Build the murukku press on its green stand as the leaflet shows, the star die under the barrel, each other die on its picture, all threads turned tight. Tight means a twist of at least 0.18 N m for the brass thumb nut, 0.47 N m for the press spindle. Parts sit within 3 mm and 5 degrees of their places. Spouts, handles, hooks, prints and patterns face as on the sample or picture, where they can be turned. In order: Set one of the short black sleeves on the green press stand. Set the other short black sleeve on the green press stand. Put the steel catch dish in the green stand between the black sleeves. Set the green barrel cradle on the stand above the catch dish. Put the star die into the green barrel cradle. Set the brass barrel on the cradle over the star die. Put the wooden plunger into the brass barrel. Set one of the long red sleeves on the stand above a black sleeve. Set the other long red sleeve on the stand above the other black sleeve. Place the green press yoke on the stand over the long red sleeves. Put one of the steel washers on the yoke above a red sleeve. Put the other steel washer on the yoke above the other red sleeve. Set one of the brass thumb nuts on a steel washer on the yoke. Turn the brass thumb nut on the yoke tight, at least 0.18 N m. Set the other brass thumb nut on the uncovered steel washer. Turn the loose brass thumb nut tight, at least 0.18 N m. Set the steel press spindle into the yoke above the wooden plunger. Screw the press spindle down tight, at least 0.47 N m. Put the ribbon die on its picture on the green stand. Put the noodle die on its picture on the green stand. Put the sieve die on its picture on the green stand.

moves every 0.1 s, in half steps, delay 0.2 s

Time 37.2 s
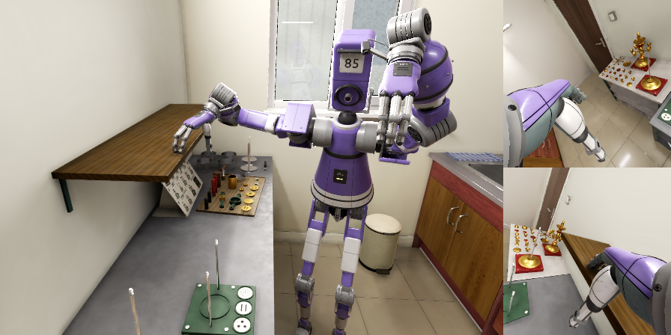C522 R452583485488597478427476436096t515489623i521605624m504610624r487606622e476573581 L568542399500600500539500592096t515512623i521394624m504394625r487393622e619550445

Rm500489502
Rm500488502
Rm500487502e494510491
Rm499486502
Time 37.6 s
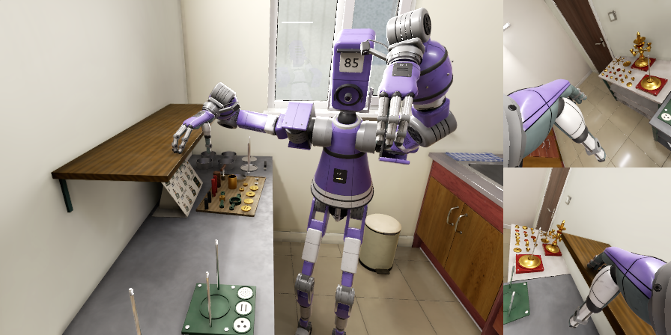C522 R452582485488597478427476436096t515489623i521605624m505609624r488606622e475575580 L568542398500600500539500592096t515512623i521394624m504394625r487393622e619550445

Rm499485503
Rm500484503
R501510502504500494500m500484503
Rm500483502
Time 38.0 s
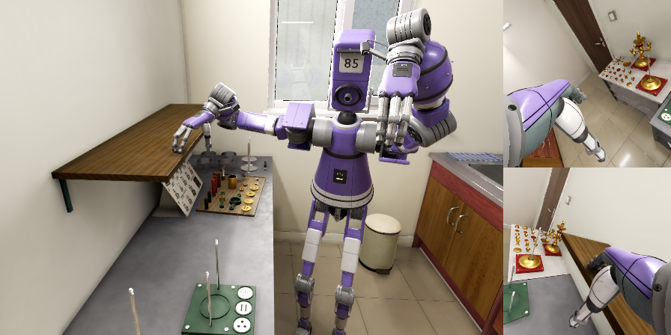C522 R452582485488597478427476436096t515489623i521605625m504609625r488606622e474576579 L568542398500600500539500592096t515512623i521394624m504394625r487393622e619550445

Rm500482502
hold
Rm500482502
Rm500497501
Ri498500500m500490499r500495501
Rt500499500i496500500m500458490r500472498
R501512502i495501499m501438468r501441476
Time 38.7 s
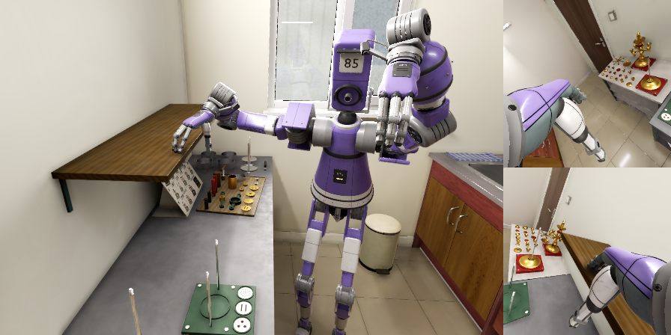C522 R452582485488597478427477436096t515489623i521605624m504609624r488604622e474576579 L568542398500600500539500592096t515512623i521394624m504394625r487393622e619550445

Rm501445454r502442455
Rm502477463r506460449 L498500501
Ri499499500r503491469
Rm501499495r500499488
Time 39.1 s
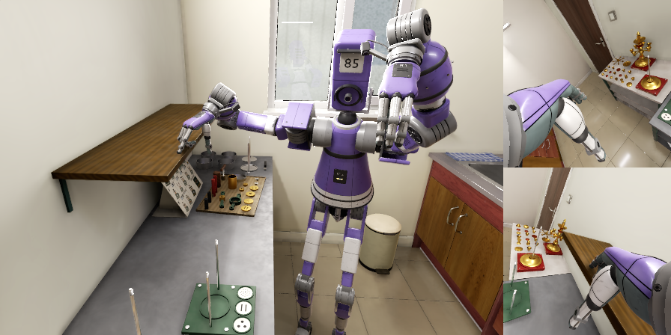C522 R453583485489597478427478435073t515488623i516607623m506544577r490541573e475576579 L568542399500600500539500592096t515512623i521394624m504394625r487393622e619550445

Ri499498501m500500498
Ri499497501
E493503
E470511
